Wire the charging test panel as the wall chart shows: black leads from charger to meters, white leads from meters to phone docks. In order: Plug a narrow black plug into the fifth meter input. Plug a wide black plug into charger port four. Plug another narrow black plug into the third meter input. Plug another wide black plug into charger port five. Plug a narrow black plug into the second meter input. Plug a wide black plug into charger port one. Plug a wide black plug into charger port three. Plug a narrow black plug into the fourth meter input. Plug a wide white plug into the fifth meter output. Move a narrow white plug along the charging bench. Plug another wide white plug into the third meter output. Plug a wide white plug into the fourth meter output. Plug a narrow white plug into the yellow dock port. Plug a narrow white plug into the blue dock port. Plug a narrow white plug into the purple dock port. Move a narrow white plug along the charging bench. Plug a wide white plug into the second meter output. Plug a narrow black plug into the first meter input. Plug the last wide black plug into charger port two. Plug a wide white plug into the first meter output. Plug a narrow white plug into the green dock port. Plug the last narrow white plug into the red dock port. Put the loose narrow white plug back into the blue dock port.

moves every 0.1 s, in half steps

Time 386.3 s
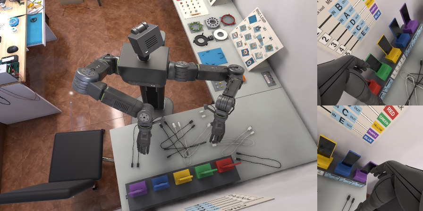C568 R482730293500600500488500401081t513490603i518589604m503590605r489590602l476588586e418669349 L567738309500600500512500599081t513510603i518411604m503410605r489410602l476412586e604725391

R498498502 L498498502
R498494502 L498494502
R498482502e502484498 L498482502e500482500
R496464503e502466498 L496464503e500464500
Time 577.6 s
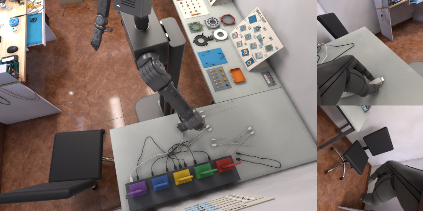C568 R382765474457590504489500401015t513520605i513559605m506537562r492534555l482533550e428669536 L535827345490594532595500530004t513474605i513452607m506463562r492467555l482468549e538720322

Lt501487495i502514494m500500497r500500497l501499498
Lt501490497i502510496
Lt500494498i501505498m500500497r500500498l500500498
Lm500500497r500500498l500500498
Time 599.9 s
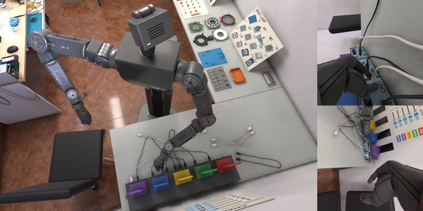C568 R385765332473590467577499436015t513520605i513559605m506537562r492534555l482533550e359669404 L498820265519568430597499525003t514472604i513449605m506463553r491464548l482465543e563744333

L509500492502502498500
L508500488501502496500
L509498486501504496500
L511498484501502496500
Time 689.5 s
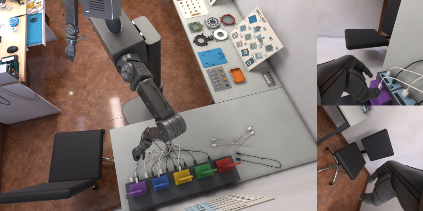C568 R342765450457590496509500400015t513520605i513559605m506537562r492534555l482533550e374669520 L468784281514577438598497518016t513481604i513441605m505463562r492466555l482467550e511679301

L535464597
L526472572
L516484542
hold
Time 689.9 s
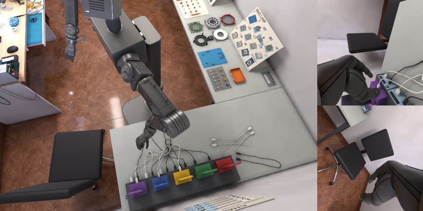C568 R342765450457590496509500400015t513520605i513559605m506537562r492534555l482533550e374669520 L473778295514577438598497518016t513481604i513441605m505463562r492466555l482467550e513675302

hold
hold
hold
hold
B499502503
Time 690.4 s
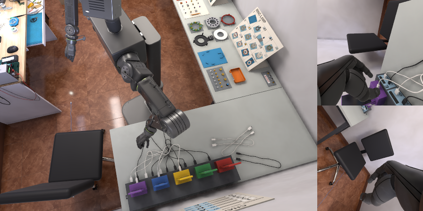C568 R342765450457590496509500400015t513520605i513559605m506537562r492534555l482533550e374669520 L473778296514577438598497518016t513481604i513441605m505463562r492466555l482467550e513675302

B498506511
B496512523
B493519535
B490526547
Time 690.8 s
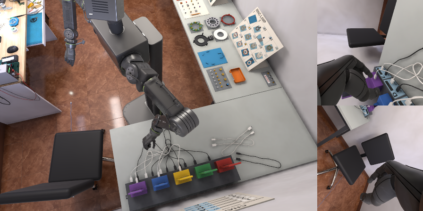C568 R343766441458590493515499401015t513520605i513559605m506537562r492534555l482533550e372669512 L483778294518577439597497523016t513481604i513441605m505463562r492466555l482467550e524675303

B488531558
B486536567
B484539573
B483542578
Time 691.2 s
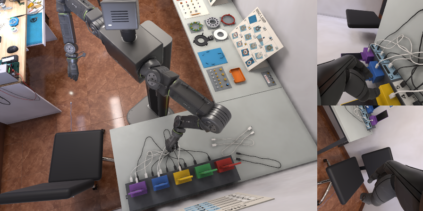C568 R356765406460590485535500406015t513520605i513559605m506537562r492534555l482533550e368669486 L523778292530577444590497543016t513481604i513441605m505463562r492466555l482467550e556675308

B482543581
B482544583
B482543582
B483541579
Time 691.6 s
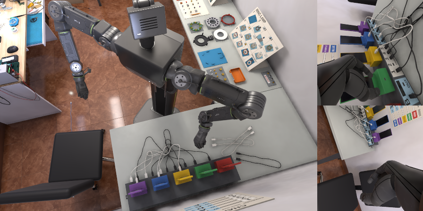C568 R374765376464590477553500415015t513520605i513559605m506537562r492534555l482533550e371669453 L562778298540577451580497561016t513481604i513441605m505463562r492466555l482467550e594675323

B484539574
B486536567
B488531558
B490525548
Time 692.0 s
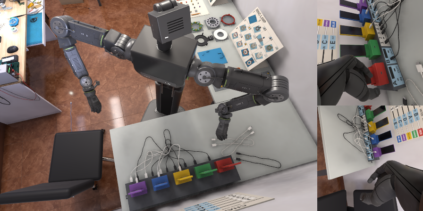C568 R400765350469590470570500429015t513520605i513559605m506537562r492534555l482533550e379669426 L599778313550577460565497576016t513481604i513441605m505463562r492466555l482467550e623675342

B493519537
L494496503 B495513524
B498507511
hold
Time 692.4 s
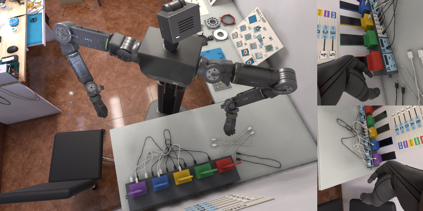C568 R408765343471590468574500433015t513520605i513559605m506537562r492534555l482533550e384669416 L609778319552577463560497580016t513481604i513441605m505463562r492466555l482467550e634675351

hold
hold
hold
hold
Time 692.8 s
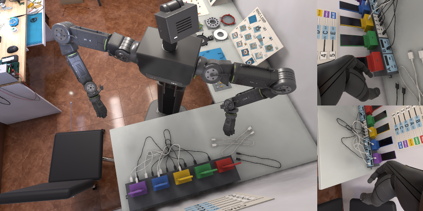C568 R407765343471590468574500433015t513520605i513559605m506537562r492534555l482533550e384669416 L608778318552577463560497580016t513481604i513441605m505463562r492466555l482467550e634675351

hold
R502506502e500508500 L500508502e500508500
R500522502e500522500 L500522500e500522500
R498540500e500540500 L498540500e500540498
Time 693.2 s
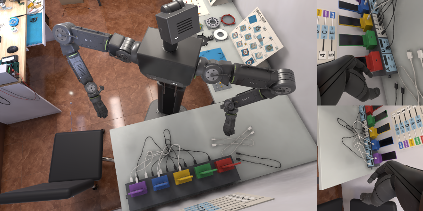C568 R407767343471590468574500433015t513520605i513559605m506537562r492534555l482533550e384670416 L609779318552577463560497580016t513481604i513441605m505463562r492466555l482467550e634677350

R498556500e500556500 L500556500e499556496
R500566500e498566498 L500564502e499564494
R500558502e500560500 L500558502e501560496
R500554502e500554500 L500552502e500554498
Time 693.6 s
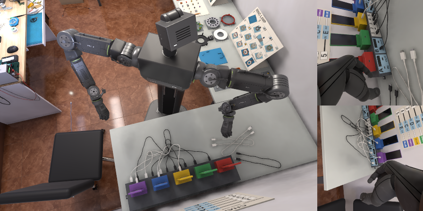C568 R407778343472590468574500433015t513520605i513559605m506537562r492534555l482533550e383680416 L608790318552577463560497580016t513481604i513441605m505463562r492466555l482467550e633687349

R500546502e500546500 L500546502e501548504
R500536502e502536500 L500536502e502538508
Le502520508
hold
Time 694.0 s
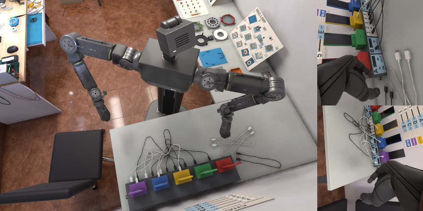C568 R407783343471590468574500433015t513520605i513559605m506537562r492534555l482533550e384687416 L608796318552577464560497580016t513481604i513441605m505463562r492466555l482467550e634693350

L500500500
hold
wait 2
L498506500506508497500
L496514501511518494500
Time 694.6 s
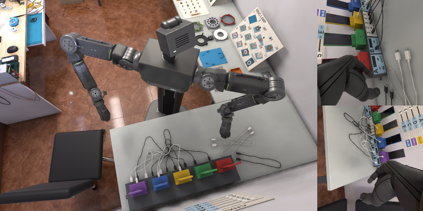C568 R407783343471590468574500433015t513520605i513559605m506537562r492534555l482533550e384687416 L608796318552577463561496579016t513481604i513441605m505463562r492466555l482467550e634693350

L492522500518534488500
L489526498525546483500
L487526496529556480500
L487522496529558482500
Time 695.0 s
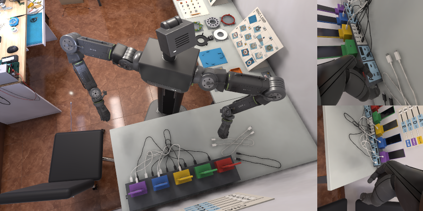C568 R407783343471590468574500433015t513520605i513559605m506537562r492534555l482533550e384687416 L607800318550577461577481561016t513481604i513441605m505463562r492466555l482467550e633693350

L487518498528560484500
L490516500526560485500
L490514500526562487500
L490512500524564489500
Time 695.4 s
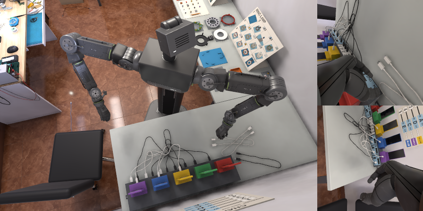C568 R407783343471590468574500433015t513520605i513559605m506537562r492534555l482533550e384687416 L605804317543579457590465526016t513481604i513441605m505463562r492466555l482467550e633691350

L490510500525564491500
L492510502523564491500
L492508502519558494500
L494508499518554497500
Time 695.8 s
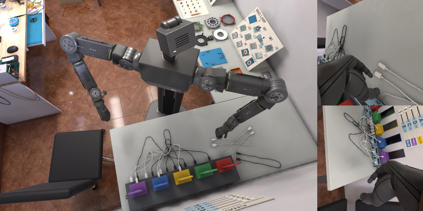C568 R407783343471590468574500433015t513520605i513559605m506537562r492534555l482533550e384687416 L603806317531583454590459487016t513481604i513441605m505463562r492466555l482467550e632690346

L494506499516552499500
L494508499516554501500
L492510500515556503500
L492514500518560507500
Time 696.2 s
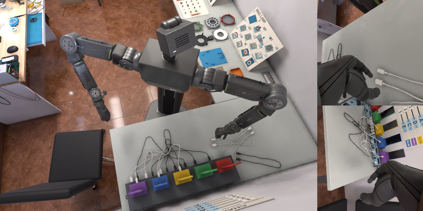C568 R407783343471590468574500433015t513520605i513559605m506537562r492534555l482533550e384687416 L601807317516588455581462456016t513481604i513441605m505463562r492466555l482467550e629688337

L492516500518564509500
L492518500518566511500
L492520500517564515500
L490522500518562519500
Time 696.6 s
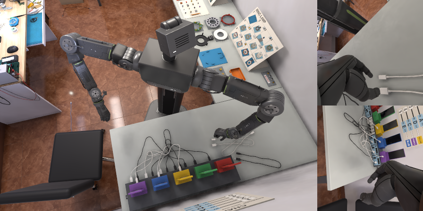C568 R407784343471590468574500433015t513520605i513559605m506537562r492534555l482533550e384687416 L599810317498592461563471428016t513481604i513441605m505463562r492466555l482467550e627693332

R500500502 L496522499516560521500
L504524499516558521500
L504528497514558522500
L495530497517556525500e476624531
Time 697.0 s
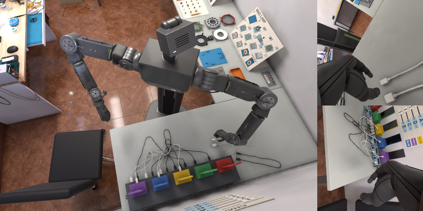C568 R407783343471590468574500433015t513520605i513559605m506537562r492534555l482533550e384687416 L598815317472593478533488406016t513481604i513441605m505463562r492466555l482467550e631714348

L487530494516552528500e466598492
L486524492513540526500e467568476
L491518494510528518500e475540474
L495510497504516511500
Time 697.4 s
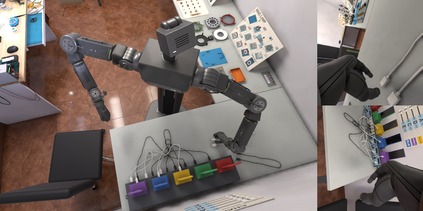C568 R407784343471590468574500433015t513520605i513559605m506537562r492534555l482533550e384687416 L596819317456589494510498401016t513481604i513441605m505463562r492466555l482467550e626728347

hold
hold
hold
hold
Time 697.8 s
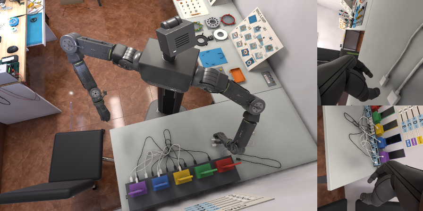C568 R407784343471590468574500433015t513520605i513559605m506537562r492534555l482533550e384687416 L596820317452588497505500400016t513481604i513441605m505463562r492466555l482467550e625729345

L503506504500500510500e497502493
L507514505500502518500e493504485
L509524504500502522500e486512478
L509530502500502518500e482518481
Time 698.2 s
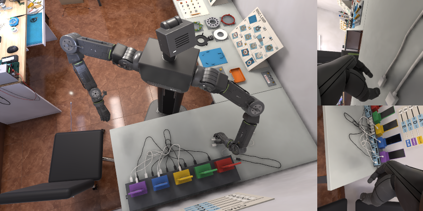C568 R407784343471590468574500433015t513520605i513559605m506537562r492534555l482533550e384687416 L596822317444583498504501400016t513481604i513441605m505463562r492466555l482467550e624730344

L504534501e480524483
L502534502e481526487
L500524502
L500512502
